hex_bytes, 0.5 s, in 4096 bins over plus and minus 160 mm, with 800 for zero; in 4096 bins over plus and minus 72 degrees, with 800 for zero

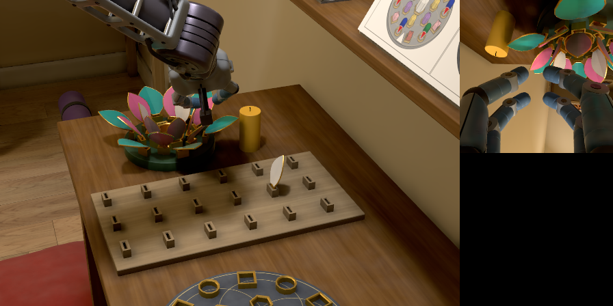R -41 540 1081, 4 67 74, -98 16 -9, 16, tips 18 -16 147, 18 16 146, -18 16 147, -18 -16 147. Base. Camera 678, 0 52 85, 100 0 0

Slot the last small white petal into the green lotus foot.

86270276371FA06319DFF800800800800800800800800800800800800800800800
